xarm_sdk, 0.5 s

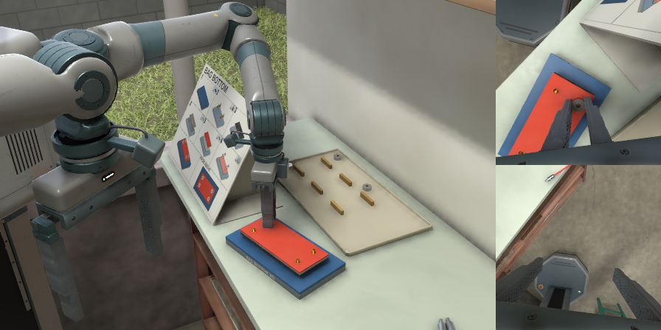R 512 -102 352, 0 0 -100, 0 -100 0, 128. L 384 439 57, -1 0 -100, -37 93 1, 23. Camera 969 -434 809, -51 70 -50, 82 56 -5
right.set_servo_cartesian([511.9, -102.2, 352.2, 179.9, 0.1, 0.0])
right.set_gripper_position(850)
left.set_servo_cartesian([384.4, 439.0, 57.2, 179.6, -0.6, -158.1])
left.set_gripper_position(152)

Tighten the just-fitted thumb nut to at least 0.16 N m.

right.set_servo_cartesian([512.4, -102.8, 352.0, 179.9, 0.1, -0.1])
left.set_servo_cartesian([382.5, 439.0, 56.8, 180.1, 0.3, -215.3])
left.set_gripper_position(0)
